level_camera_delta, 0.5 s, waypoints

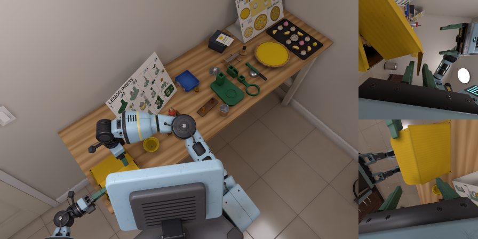R -280 1168 459, 11 99 -13, -62 17 76, 88. L -356 1267 332, 78 1 63, 11 -99 -12, 22. Base. Camera 1451, -1 87 49, 100 1 0

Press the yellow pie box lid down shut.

R500500501500500500500 L474501485503502505500 B500500500
